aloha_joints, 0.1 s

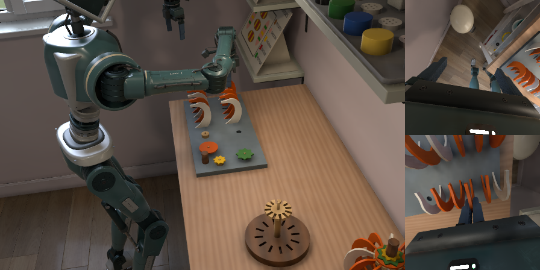R joints 81 21 -81 74 -99 94 -104, 543 -95 996, 0 0 -100, 40 91 0, 5. L joints 105 47 -97 88 -80 94 -139, 507 260 1105, 0 0 -100, 0 -100 0, 110. Torso joints 453. Base. Camera -308 -1430 1902, 38 71 -59, 85 -52 -7
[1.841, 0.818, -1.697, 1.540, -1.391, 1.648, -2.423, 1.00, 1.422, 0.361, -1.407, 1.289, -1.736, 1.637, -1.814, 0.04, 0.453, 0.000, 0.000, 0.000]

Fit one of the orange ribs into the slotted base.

[1.841, 0.818, -1.697, 1.541, -1.391, 1.648, -2.422, 1.00, 1.518, 0.360, -1.363, 1.292, -1.672, 1.739, -1.785, 0.00, 0.453, 0.000, 0.000, 0.000]
